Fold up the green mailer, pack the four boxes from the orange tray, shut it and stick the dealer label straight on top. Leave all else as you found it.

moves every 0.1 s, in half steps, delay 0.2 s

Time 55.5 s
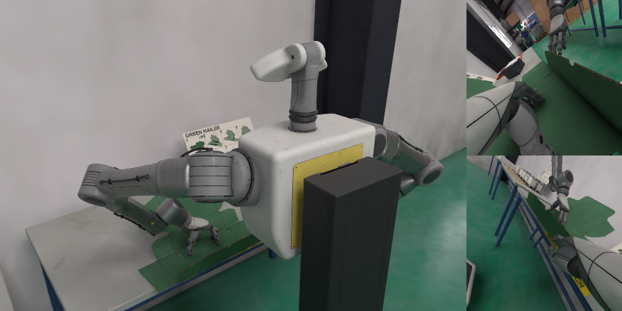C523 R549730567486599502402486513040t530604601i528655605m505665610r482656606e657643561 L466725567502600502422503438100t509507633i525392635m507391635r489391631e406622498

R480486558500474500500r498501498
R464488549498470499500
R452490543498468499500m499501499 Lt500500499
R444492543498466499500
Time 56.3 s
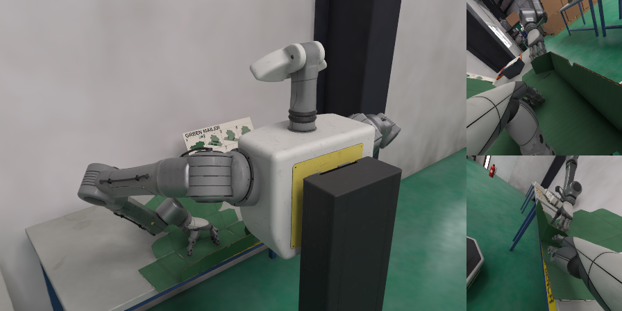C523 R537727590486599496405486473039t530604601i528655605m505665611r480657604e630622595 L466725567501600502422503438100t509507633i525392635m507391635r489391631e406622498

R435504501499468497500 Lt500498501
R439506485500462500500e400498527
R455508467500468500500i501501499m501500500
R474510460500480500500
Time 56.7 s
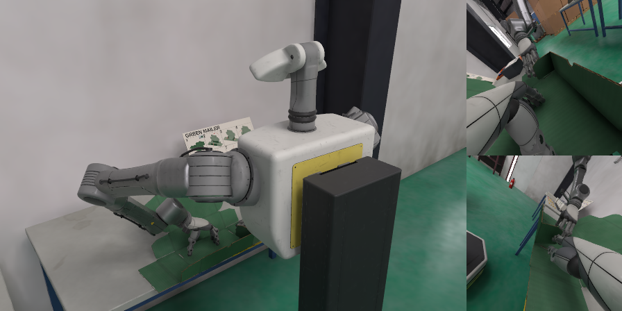C523 R524727594488599494412486455040t530604601i528654605m504666609r481657606e610619604 L466725567501600502422503438100t509507633i525392635m506391635r489391631e406622498

R490506467500490500500m501499501 Lm501497500
Lt500498500
Ri501500499
hold
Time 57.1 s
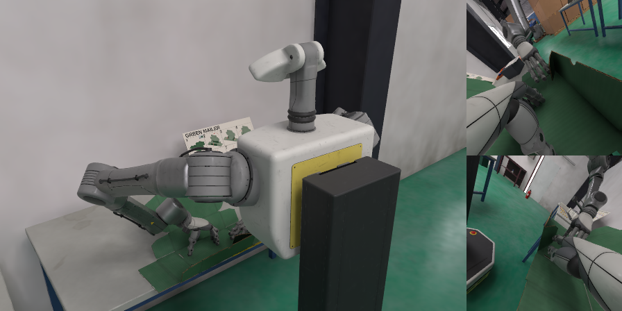C523 R517729587488599492421486441040t530604601i529655605m505666610r481657606e600620606 L466725567501600502421502438099t509507634i525392635m506391635r489391631e406622498

Lm501497501
Ri501500501 Lt500497501
Ri501500500 Lm500498502
R504498500501502498500i501500501
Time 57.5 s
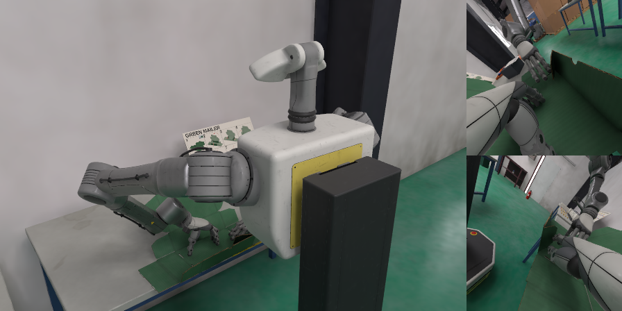C523 R517729587488599492421486441040t530604601i529655604m505665610r481657606e599620606 L466725567501600502422502438100t509507633i525392635m507391634r489391631e406621498

R527494513501512498500
R557490522500524500500
R584490513501530498500i500499500 Lm501498501
R591490506503526495500
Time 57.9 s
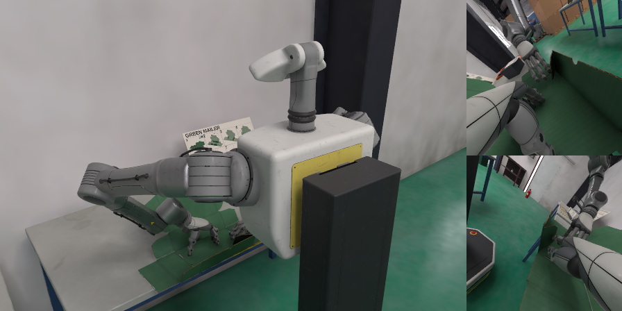C523 R519729588489599492419487443040t530604601i529656604m505665610r481657606e602619606 L466725567501600502421502438099t509507634i525392635m506391635r489391631e406622498

R575484531508512488500i500501498
R555478570509496482500i500500499
R534470600512488477500
R523466609512486474500i499500501
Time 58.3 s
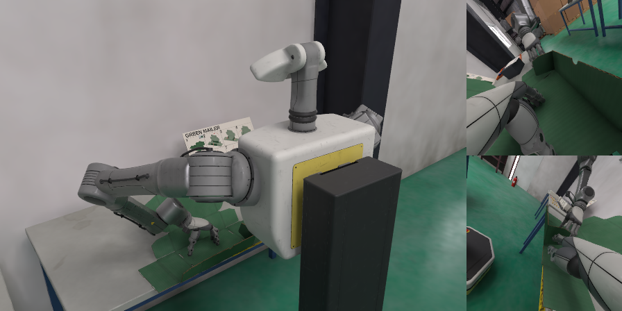C523 R536726592492600496410491457040t530604601i529655604m505665610r481657606e619615602 L466725567501600502422502438099t509507634i525392635m506391635r489391631e405622498

R503462604512490474500 Lt500497501
R482462595513492475500e412446520
R457464591513496475500i500499501e406468518
R439468592512498477500e403488512 Lm501498501e508506510
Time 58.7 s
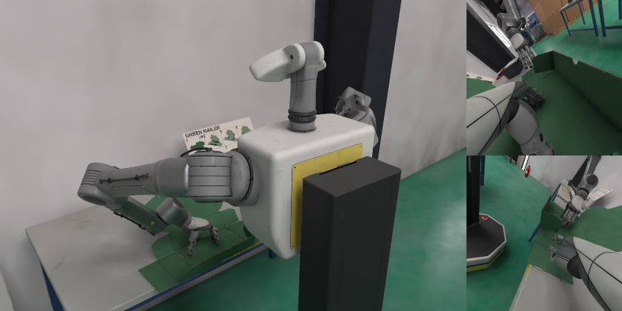C523 R542720613507600504414508450040t530604601i529656604m505665610r481657606e607599607 L466725567501600502422502438099t509507634i525392635m507391635r489391631e406622498

R426478586509500482500e409518509
R422492581e421544502
R423510577e422572496
R426516572501500503500
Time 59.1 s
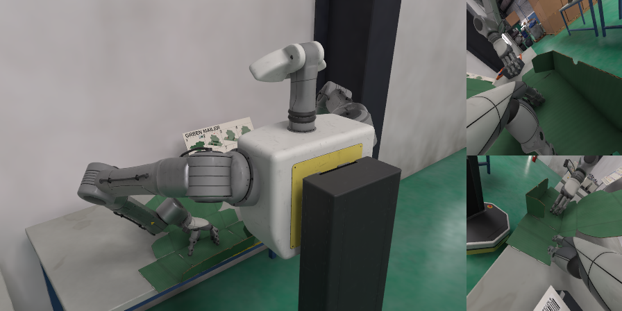C523 R532714632521597512417524450040t530604601i529655605m505665610r481657606e590596610 L466725567501600502422502438099t509506634i525392635m507391635r489391631e406621498

R452514543
R479504515 Lt500497500m500499502
hold
hold
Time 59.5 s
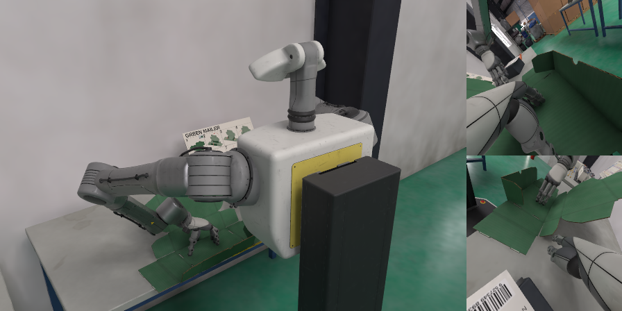C523 R518717645521597512417524450040t530604601i529655605m505665610r481657606e576609609 L466725567501600502422502438099t509506634i525392635m507391635r489391631e406621498

hold
hold
R473528487496500507500 Lm501499501
R448554477492500512500
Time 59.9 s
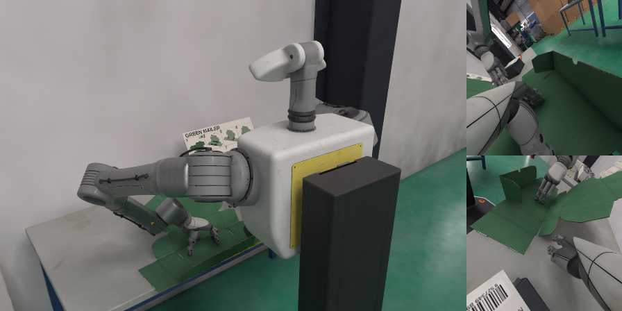C523 R517717645521597513417524450040t530604601i529655605m505665610r481657606e576609609 L466725567502600502421503438099t509507633i525392635m506391636r489391631e405622498

R449560472490500515500
R469538478493500515500
R503514481495500511500
R529494480497500508500
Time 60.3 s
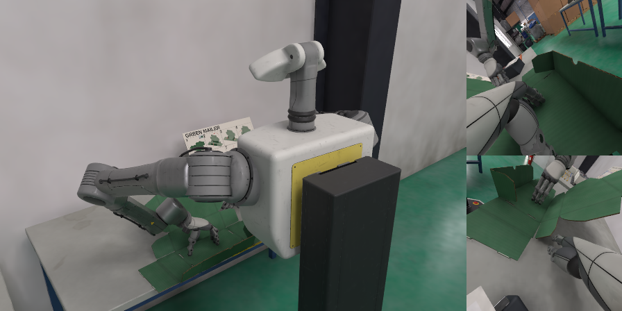C523 R510725642515599508416517449040t530604601i529655605m505665610r481657606e572620606 L466725567502600502422503438099t509507633i525392635m507391636r489391631e406622498

R545484470497498508500
R547482456496496507500 Lm500500501
R541484443494494510500
R530488434491492511500
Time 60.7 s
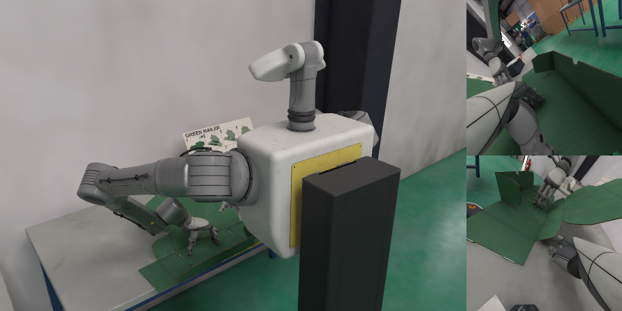C523 R513725637508600505415510448040t530604601i528655605m505665610r481657606e580620607 L466725567501600502422503438099t509507633i525392635m507391636r489391631e406622498

R528490430491492511500i501500499
R523492430491492511500
R506500438491492511500i502501498
R482506446491492511500i502500500
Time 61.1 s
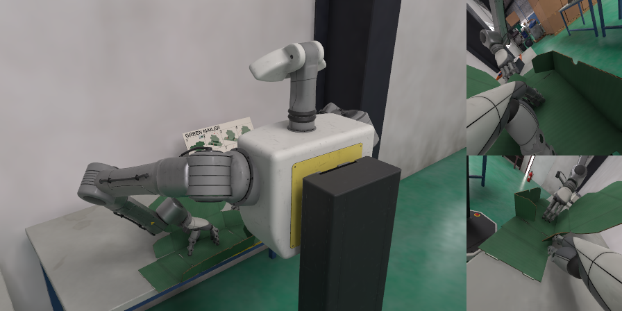C523 R520723625501600501417502444039t530604601i527654606m505665610r481657606e593615608 L466725567501600502421503438099t509507633i525392635m506391635r489391631e406622498

R465512447492494509500i502501499 Lt500496501m501500500
R457516444493496507500i500501500m501501499
R459516441497498505500i499501500
R462514445m501502498 Lm501500501
